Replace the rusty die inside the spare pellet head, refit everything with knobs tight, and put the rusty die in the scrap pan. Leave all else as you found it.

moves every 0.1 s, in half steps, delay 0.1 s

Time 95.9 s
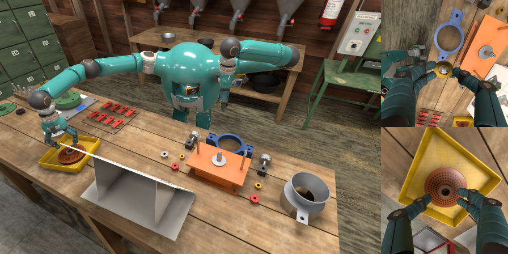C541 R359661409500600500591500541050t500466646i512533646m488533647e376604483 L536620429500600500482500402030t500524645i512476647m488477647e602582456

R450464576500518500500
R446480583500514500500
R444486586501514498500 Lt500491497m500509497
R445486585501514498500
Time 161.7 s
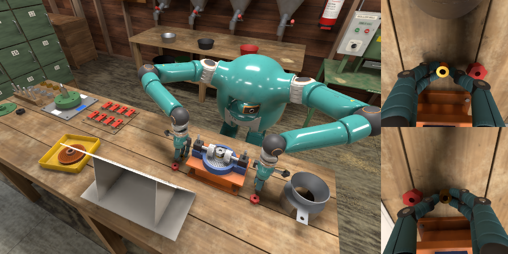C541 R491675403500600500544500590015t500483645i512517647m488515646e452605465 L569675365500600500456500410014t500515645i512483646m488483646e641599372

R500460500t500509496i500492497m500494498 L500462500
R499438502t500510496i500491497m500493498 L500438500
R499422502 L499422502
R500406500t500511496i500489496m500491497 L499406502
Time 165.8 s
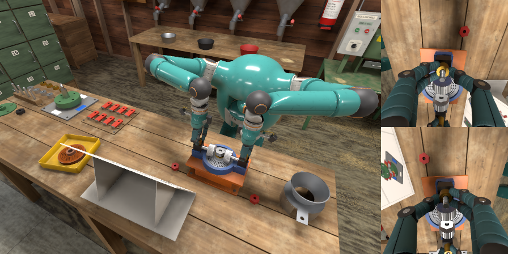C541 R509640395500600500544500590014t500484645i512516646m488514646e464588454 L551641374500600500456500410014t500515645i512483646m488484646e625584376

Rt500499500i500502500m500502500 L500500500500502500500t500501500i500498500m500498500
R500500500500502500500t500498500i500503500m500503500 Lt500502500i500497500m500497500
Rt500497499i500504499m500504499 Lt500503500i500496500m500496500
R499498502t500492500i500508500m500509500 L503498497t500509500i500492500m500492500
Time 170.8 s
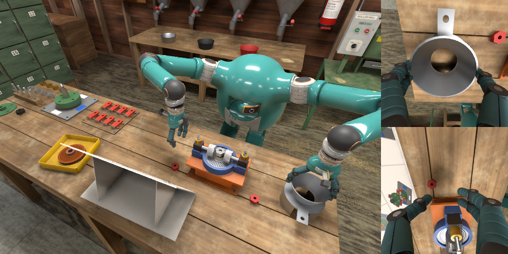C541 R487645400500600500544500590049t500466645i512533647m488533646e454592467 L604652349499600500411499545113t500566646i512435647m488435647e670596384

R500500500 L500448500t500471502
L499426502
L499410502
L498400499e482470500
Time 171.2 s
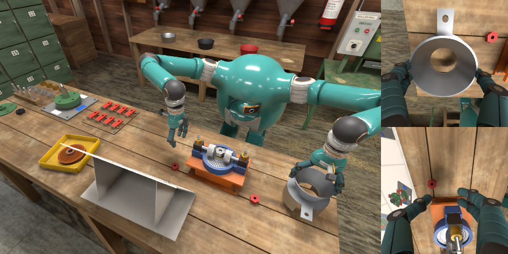C541 R487645400500600500544500590049t500466645i512533647m488533646e454592467 L604645349499600500411499545113t500565646i512435647m488435647e669594384

L497396500e474464499
L496392502
L485396508
L470404516e451456495
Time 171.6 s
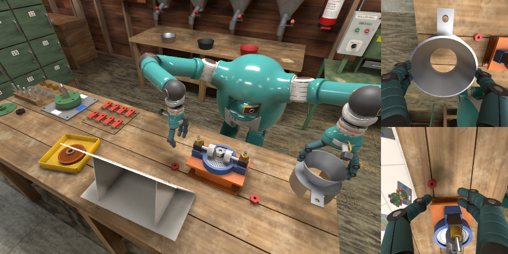C541 R487645400500600500544500590049t500466645i512533647m488533646e454592467 L604620349499600500411499545113t500565646i512435647m488436647e664587384

L455422522501486498500e449452501
L445442527498462499500e452460501
L438466531498448499500e453470499
L427482535500444500500e449472498
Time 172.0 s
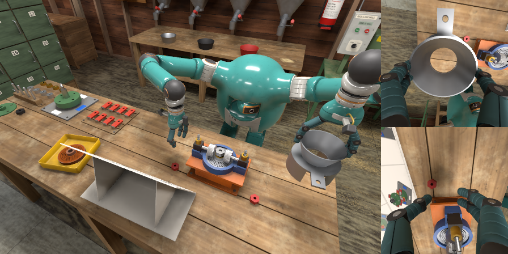C541 R487645400500600500544500590049t500466645i512533647m488533646e454592467 L595602353500600500405500532113t500565646i512435647m488435647e654578384

L418490540500442500500
L408494545500440500500
L407500546502442501500
L406500548500442503500
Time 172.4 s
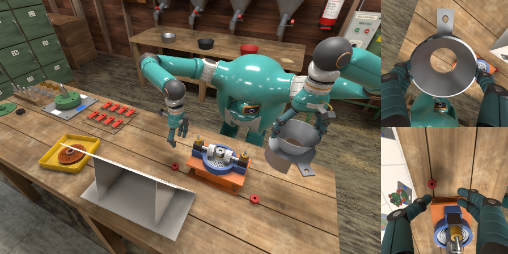C541 R487645400500600500544500590049t500466645i512533647m488533646e454592467 L577600362501600500401501489113t500565646i512435647m488436647e641572383

L404500547499442502500e429474512
L407500546500442500500e423472518
L406498548500442500500e421476521
L405498545500442500500
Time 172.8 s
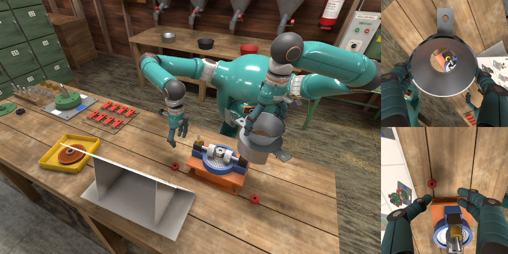C541 R487645400500600500544500590049t500466645i512533647m488533646e454592467 L556600373500600500415500447113t500565646i512435647m488436647e625567386

L410500543500442503500
L416504541500442503500t500472502i500525503
L436518534500456500500
L462544520500478500500
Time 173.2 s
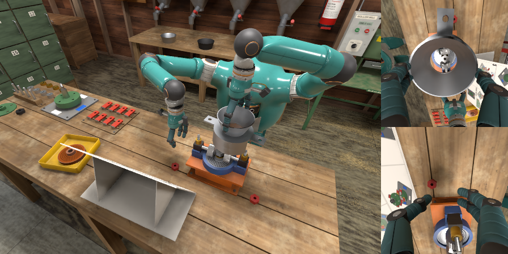C541 R487645400500600500544500590049t500466645i512533647m488533646e454592467 L536601382500600500447500415113t500565646i512435647m488436647e606564391

L482560508
L496558502
L500546500
L502532501
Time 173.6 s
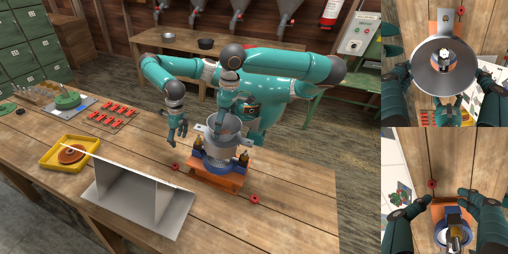C541 R487645400500600500544500590049t500466645i512533647m488533646e454592467 L530613385500600500456500410113t500566646i512435647m488436647e603567390

L502518501
L500506500
hold
hold
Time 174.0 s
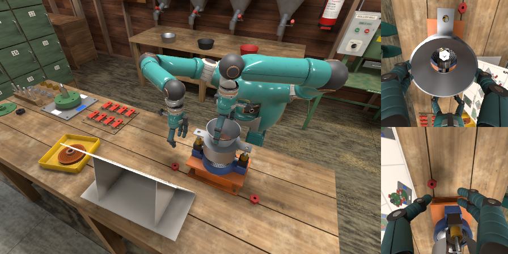C541 R487645400500600500544500590049t500466645i512533647m488533646e454592467 L530618385500600500456500410113t500566646i512435647m488436647e604569388

L500502497498500499500
L500508497
L500510500498502499500
L500510500
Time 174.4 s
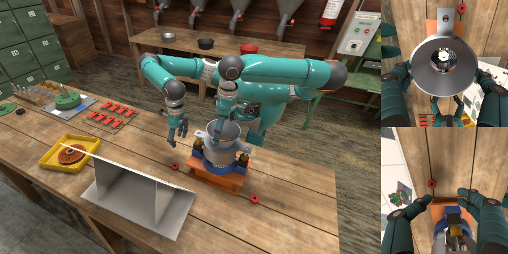C541 R487645400500600500544500590049t500466645i512533647m488533646e454592467 L530619385500600499456500410113t500566646i512435647m488436647e604569388

L500512500
L500514500
L500508500
hold
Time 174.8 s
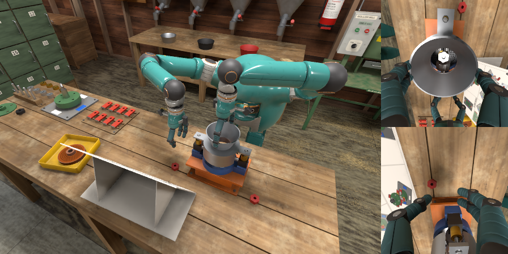C541 R487645400500600500544500590049t500466645i512533647m488533646e454592467 L530622385501600499455500411113t500566646i512435647m488436647e604570387

hold
L500506500
L500514500
L500516500
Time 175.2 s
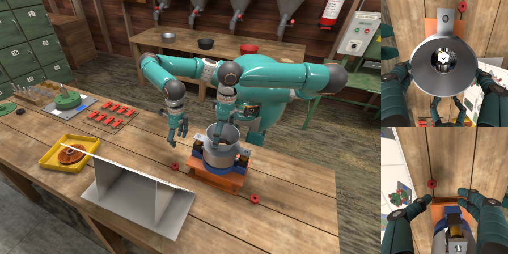C541 R487645400500600500544500590049t500466645i512533647m488533646e454592467 L530624385501600499455500411113t500566646i512435647m488436647e604571387

L500510500
hold
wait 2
L502500501t500486502i500513502m500512502
Lt500500501i500500501m500500501
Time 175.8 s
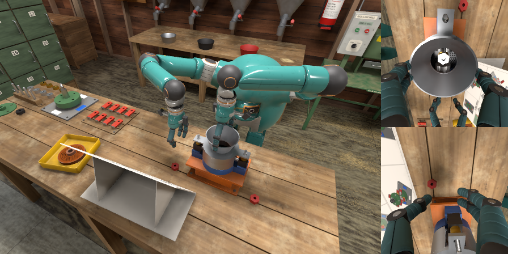C541 R487645400500600500544500590049t500466645i512533647m488533646e454592467 L530626385501600499455499411113t500566646i512435647m488436647e604572386

L500500500t500501500i500498500m500498500
Lt500502500i500497500m500497500
L500500500500502500500t500502500i500497500m500497500
L500496500t500504501i500493500m500493500
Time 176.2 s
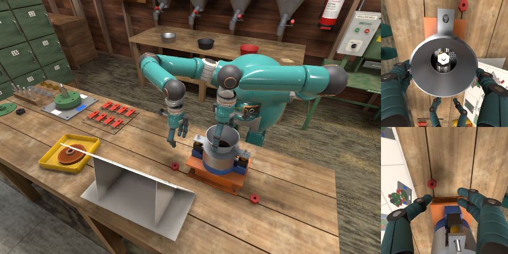C541 R487645400500600500544500590049t500466645i512533647m488533646e454592467 L530626385501600499455500411119t500569645i512432646m488433647e604572386

L500484500t500506500
L500472500
L500468500499498502500
L500470500
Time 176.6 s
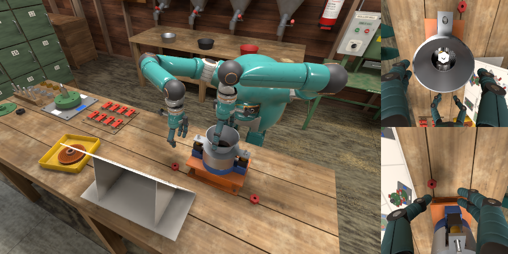C541 R487645400500600500544500590049t500466645i512533647m488533646e454592467 L530622385501600499454499411126t500575645i512426646m488426647e604571387

L500482500
hold
hold
R497504495 L507484495t500495500i500505500m500504500
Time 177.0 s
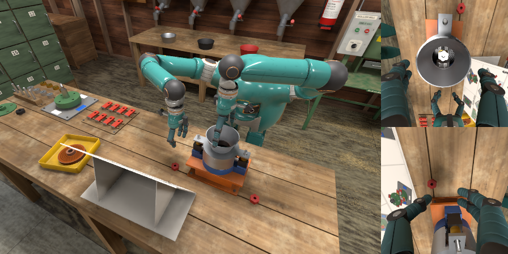C541 R487645400500600500544500590049t500466645i512533647m488533646e454592467 L530618385500600499455499411126t500576645i512426646m488426647e604569388

R496506489 L519470487t500487500i500512500m500512500
R495508485 L540478472i500512500
R494510482 L563494454t500490500i500511500m500511500
R494514479 L578502443501498498500t500493500i500511500m500511500
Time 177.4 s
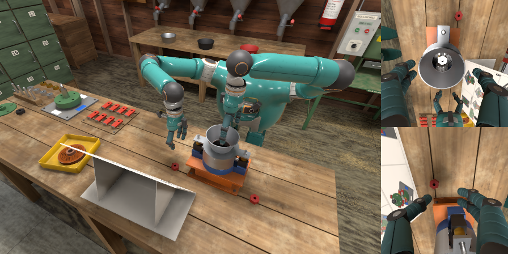C541 R486646398500600500544500590049t500466645i512533647m488533646e455593465 L536614380500600499455499411109t500564646i512437647m488437647e608568387

R493518478 L584502440t500494500i500511500m500511500
R491522477 L585506439t500494500i500511500m500511500e577510487
R491526477 L583512437t500494500i500511500m500511500
R493528481 L568536440t500493500i500512500m500511500
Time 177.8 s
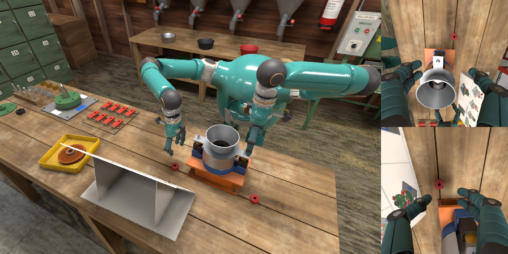C541 R484651392500600500544500590049t500466645i512533647m488533646e456595462 L555615367500600499456499410089t500556646i512450647m488450647e624570383

R493530483 L548564444500500500500t500492500i500512500m500511500
R493532486 L524586454t500491500i500512500m500512500
R495530490e502506494 L500596466t500491500i500505500m500505500
R497528495 L491600474t500491500i500505500m500505500e490536481
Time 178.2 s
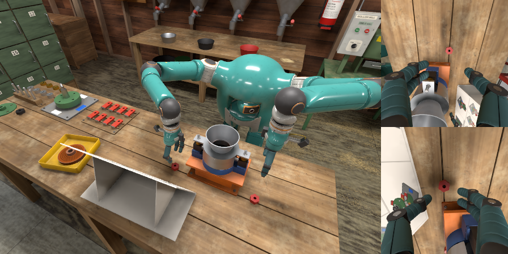C541 R483657389500600500544500590049t500466645i512533647m488533646e456599459 L563631356500600499456500410067t500547646i512464647m488463647e634578379

R498524496 L491602477500500500500t500492500m500503500e489534482
R500522497 L493594481t500500499i500501500m500502500
R500522500 L495592488t500494499i500507499m500508499
R500518500 L495576493t500497500i500501500m500501500
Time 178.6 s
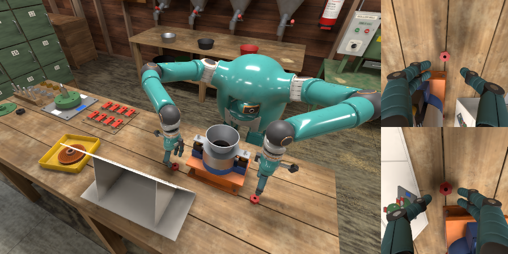C541 R483662388500600500544500590049t500466645i512533647m488533646e457600458 L562650351500600500456500410057t500540646i512466647m488466647e632586375

R500514500 L500562497t500495500
R500512500 L501548498t500496500i500501500m500501500
R500510500 L500534500t500498500i500499500m500499500
R500506500 L500518500i500499500
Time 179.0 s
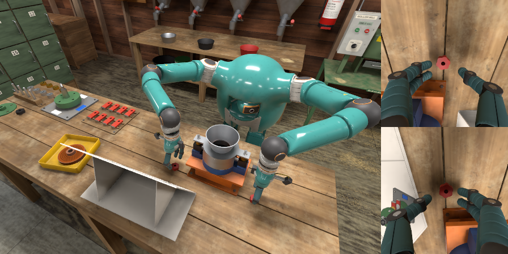C541 R483666388500600500544500590049t500466645i512533647m488533646e456602458 L561665350500600500456500410050t500535645i512468647m488468647e631593373

hold
hold
R502512501 L499510502
R503524503 L499522502
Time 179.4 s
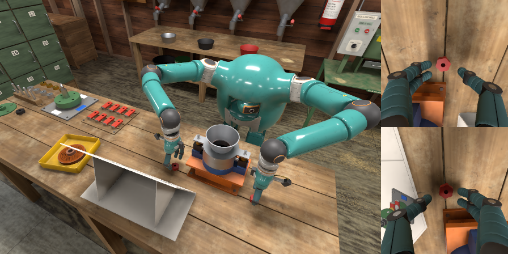C541 R483667388500600500544500590049t500466645i512533647m488533646e456602458 L561667350500600499456499410050t500535645i512467647m488468647e631594372

R502530501 L499530502
R500528500 L500528503
R500524500 L502524501
R502520501 L500518500
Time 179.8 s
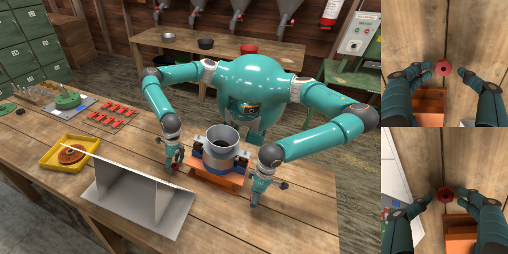C541 R483673388500600500544500590049t500466645i512533647m488533646e456605458 L561673351500600499456500410050t500535645i512467647m488467647e630596372

L500510500
R500502500
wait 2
R500500500t500504500i500495500m500496500 Lt500495500i500505500m500505500
hold
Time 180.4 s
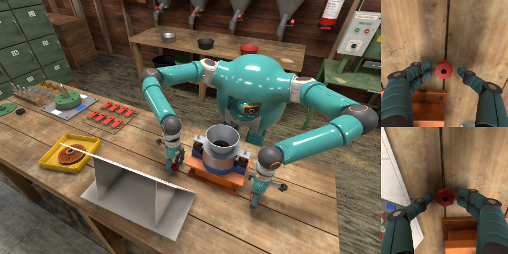C541 R483675389500600500544500590049t500466645i512533647m488533646e456606457 L561675351500600500456500410050t500535645i512467647m488467647e630597371

Rt500504500i500495500m500496500 Li500505500m500505500
Rt500504500i500495500m500496500 Lt500495500i500505500m500505500
Rt500504500i500495500m500496500 Lt500495500i500505500m500505500
Rt500504500i500495500m500496500 Lt500495500i500505500m500505500
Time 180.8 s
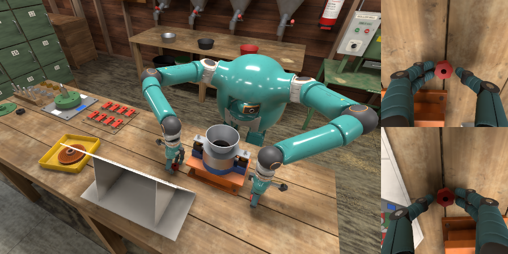C541 R483675389500600500544500590040t500471645i512528647m488529646e456606457 L561675351500600499456500410040t500530645i512473647m488473647e630597371

Rt500504500i500495500m500496500 Lt500495500i500505500m500505500
Rt500504500i500495500m500496500 Lt500495500i500505500m500505500
Rt500504500i500495500m500496500 L500502500t500495500i500505500m500505500
Rt500499501i500499500m500496501 Lt500501500i500500499m500506500
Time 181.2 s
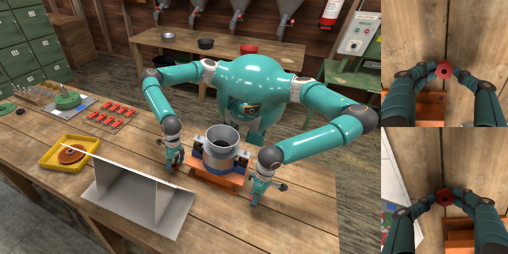C541 R483675389500600500544500590031t500475645i512522647m488524646e456606457 L561675350500600499456500410029t500524645i512478647m488478647e630597371

Rt500499500m500496500 Lt500494498i500505498m500505498
Rm500495500 Lt500482493i500514495m500513495
Rt500501500i500499500m500499500 Lt500473488i500520493m500518492
Rt500513496i500491497m500493497 Lt500478491i500516495m500515494
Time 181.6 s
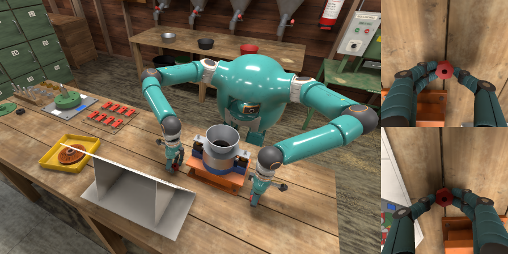C541 R483675389500600500544500590030t500475646i512522647m488521647e456606457 L561675351500600499456499410027t500524645i512479646m488481647e630597371

Rt500522492i500484494m500486495
Rt500519493i500486495m500487495 Lt500480492
R500490500t500520492i500484494m500484494 L500490500
R500474500 L500476500e502486504
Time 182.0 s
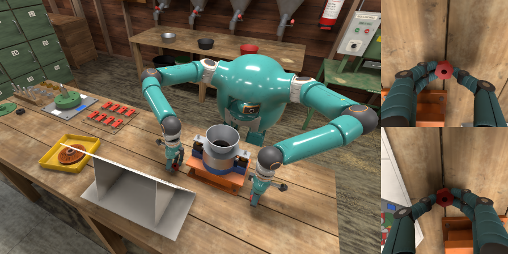C541 R483675389500600500544500590025t500478645i512520646m488520646e456606457 L561675350500600499456500410025t500522645i512479646m488481646e630597371

R500452500 L500456500e503472508
R500432503 L502438501
R503414505 L502422504
R507406514e505452512 L506412511
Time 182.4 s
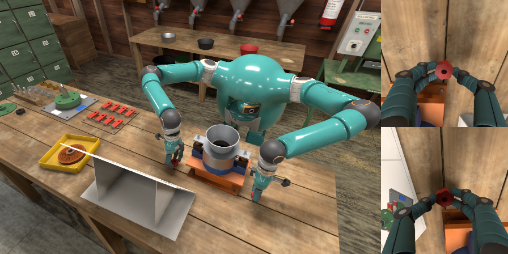C541 R483665389500600500544500590025t500478645i512520646m488520646e456602458 L561666350500600499456499410025t500522645i512479646m488481646e631592373

R511400520 L508406518
R515402526 L510406525
R519402527 L510408528
R525404527e511456512 L511410530
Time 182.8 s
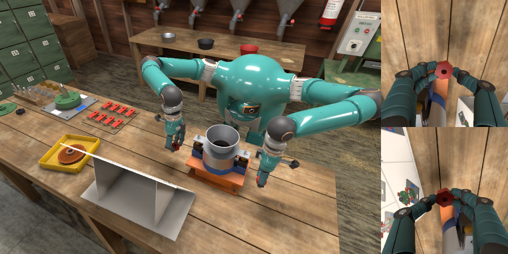C541 R486643393500600499544500590025t500478645i512520646m488520646e457592462 L563646354500600499456499410025t500522645i512479646m488481646e634584376

R534418522502488501500e516460503 L501414538503492500500
R546442511502466501500e519474490 L482426548503480500500
R557468499501450498500e524484476 L463452552501470498500
R563486491501444498500 L451478550500462500500
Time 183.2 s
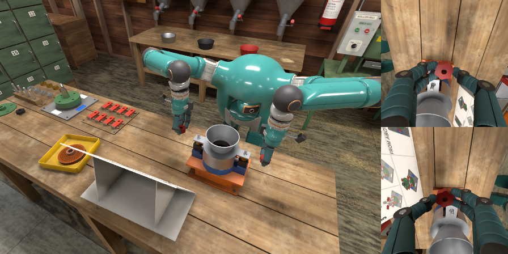C541 R493626398500600500533500594025t500478645i512520646m488520646e460584462 L563627363500600500462500407025t500522645i512479646m488481646e635576380

R560498489501446498500 L452496543500462500500
R550504491500452500500 L461504535500468500500
R535510493500466500500 L473510525500478500500e478488507
R520518496500484500500 L487518512
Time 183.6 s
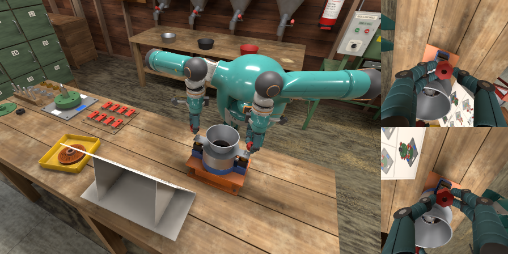C541 R506624396500600500493500600025t500478645i512520646m488520646e465584455 L553625373500600500488500401025t500522645i512479646m488481646e627572382

R507516498 L495516503
R503508500
R500502500
hold
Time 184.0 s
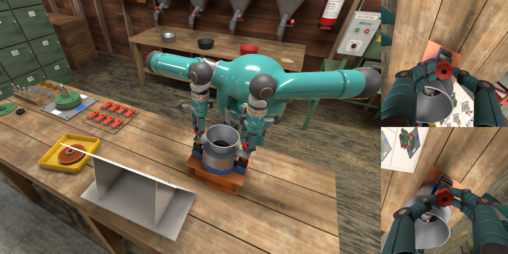C541 R509627395500600500486500599025t500478645i512520646m488520646e466585454 L551628374500600500492500400025t500522645i512479646m488481646e625572382

hold
R500504500501500498500 L499504502
R499508502503500497500 L499508502501500498500
R499510502 L499510502
R499510502 L500510500
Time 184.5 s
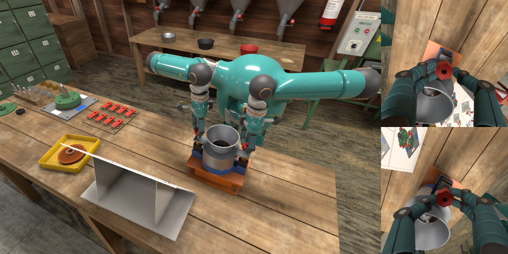C541 R509628395501600501486499599025t500478645i512520646m488520646e465586454 L551628375501600500492500400025t500522645i512479646m488481646e625572382

R500512500 L500512500
R500512500 L500512500
R500514500 L500512500
R500512500500506500500 L500512500500506500500
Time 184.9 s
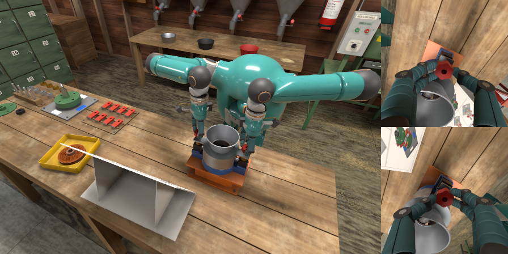C541 R509631395501600501486499599025t500478645i512520646m488519646e465587454 L551631375501600501492501400025t500522645i512479646m488481646e625573381

R500508500500536500500e502490504 L500508500500536500500
R497502500500568500500 L500502500500568500500
R497502500500582500500t500522491i500482493m500482493 L500502500500582500500t500477490i500518493m500518493
R499502502500586500500t500525489i500480492m500480492 L500502500500586500500t500474489i500520493m500520492
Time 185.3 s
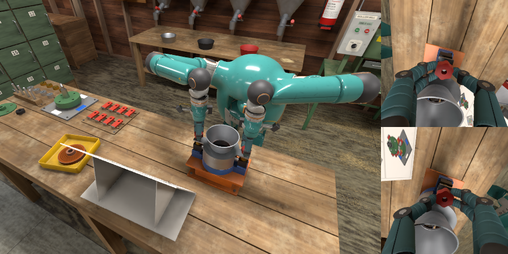C541 R509632395502600501513499599025t500478645i512520646m488520646e465586455 L551632375501600500466501406025t500522645i512479646m488481646e625575380

R499502502500586503500t500527487i500478491m500478491e502484507 L500502500500584500500t500472487i500523491m500522491e500510494
R499502502502580501500 L500502500500578500500
R499502502500550500500 L500502500500550500500
L501502498
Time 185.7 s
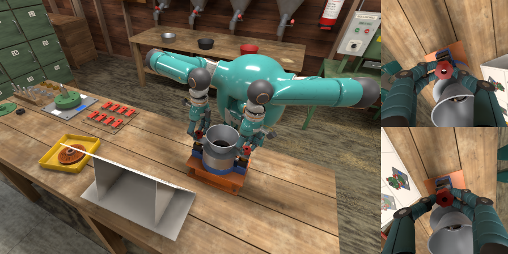C541 R509632395502600500569499572024t500478645i512519646m488519646e465584456 L551632375501600500417501444024t500521645i512480646m488481646e625578379

hold
hold
Rt500514495i500488496m500489496 Lt500485495i500512497m500512496
Rt500501500i500499500m500499500 L501502498498500499500t500501500i500501500m500501500
R500500500500500500500t500499500i500501500m500501500 Lt500501500i500499500m500499500
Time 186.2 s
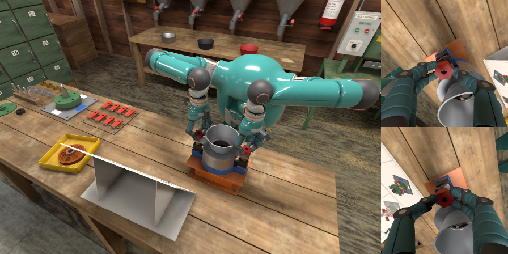C541 R509632395502600500575499566025t500477645i512520646m488520646e465584456 L551632375501600500413501451025t500522645i512479646m488481646e625578378

Rt500498500i500503500m500503500 L501502498500498500500t500502500i500497500m500497500
R500498503498492499500t500497500i500504500m500504500 L503500500503488503500t500503500i500496500m500496500
R503496505497484495500t500492500i500510500m500510500 L507498501506476505500t500508500i500492500m500490500
R506496511492476491500t500481500i500517500m500518500 L512498508509464511500t500518500i500484500m500482500
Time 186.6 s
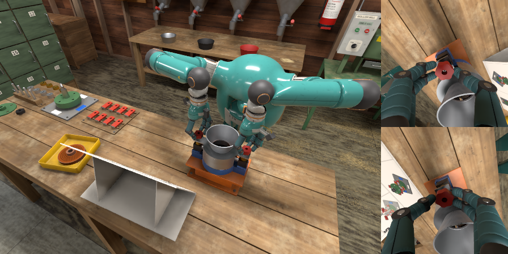C541 R509632396503600499572499569032t500474645i512523646m488523646e464584456 L552632375500600501416500446032t500526645i512476646m488477646e625578378

R510498516489468488500t500474500i500524500m500524500 L514500512511452515500t500528499i500478500m500476500
R507500519489466485500t500473500i500527500m500527500e474508533 L513500516513446516500t500528500i500473500m500473500
R506502518489466485500t500482500i500521500m500521500 L510500519514448515500t500519500i500478500m500479500e544496507
R506502518491474489500i500513500 L506500518511460512500
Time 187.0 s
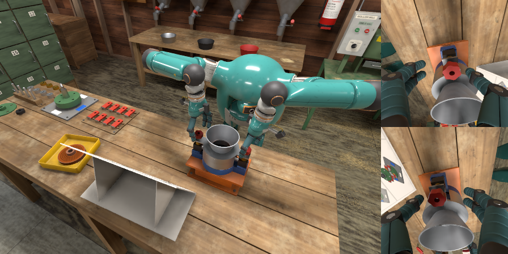C541 R511632399513599493554499584086t500447645i512549647m488549647e460586462 L554632378488599507441498419086t500554645i512451647m488451647e634579378

R506500518494482492500 L506498518506474508500
R507500522 L509500521505486504500
R507500525 L509500523
R499502528 L498500530
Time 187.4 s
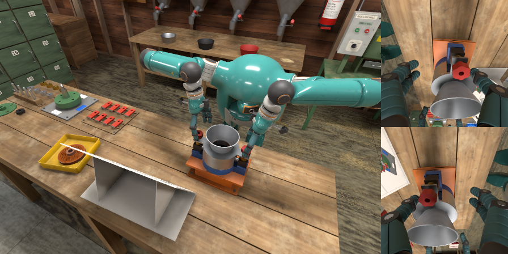C541 R512632404519598490544501590100t500440645i512558647m488558647e456587467 L556632383481598509456500410100t500560645i512442647m488443647e641578380

R491500535 L488500535
R490500536t500507501 L487498539t500494501
R495500536t500510502 L494498540t500490502
R508498531t500511502 L507500532t500488503
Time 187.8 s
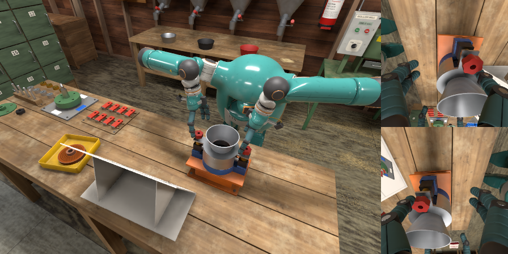C541 R510632409519598490545500589107t500434644i512558647m488558647e453587472 L553632388481598509456500410108t500567644i512442647m488443647e639577380

R519498521t500511502 L517500520t500488502
R526500509t500510502 L526500509
R534500500 L533502499t500494501
R537502487 L535502488t500498500
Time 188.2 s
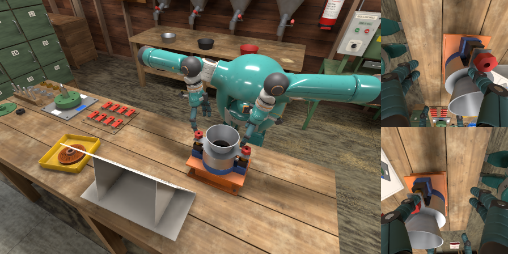C541 R513632414518598490546501589095t500445646i512558647m488558647e453587474 L556632393481598509455500411094t500554646i512442647m488443647e641577381

R534502476t500499500 L532502478t500501500
R525502471t500495499 L525502471t500505500
R516502469t500492499e518492473 L516502466t500508499
R503502469t500490499 L505502467t500510499
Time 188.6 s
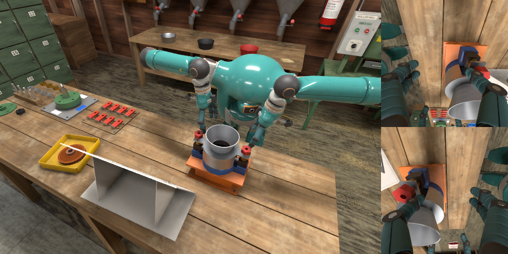C541 R520632410519598491544500590089t500451647i512558647m488558647e456587468 L563632390481598509455500410089t500549647i512442647m488443647e647578381

R494502471t500488499 L495502469t500513498e496500499
R481502476t500487498 L483502474t500515498e486494498
R471502485t500488498 L471502485t500515498
R464502498t500490498 L463500497t500513498
